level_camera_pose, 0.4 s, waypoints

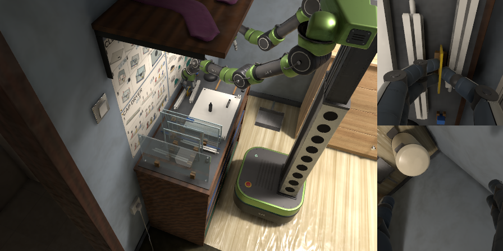R 291 1187 1804, 3 84 54, -62 -41 67, 126, tips 0 -75 146, 12 74 147, -12 74 147. L -6 1251 1368, 0 100 0, -93 0 36, 0, tips 0 8 145, 12 -8 147, -12 -7 147. Base. Camera 2105, 0 76 65, 100 0 0
R573797701503584554438459567126t500500500i500500500m500500500 L498813592500600500407500536000t500500500i500500500m500500500 B500500500

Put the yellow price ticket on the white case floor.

L502804591499600499407500536000t500492496i500506498m500507497
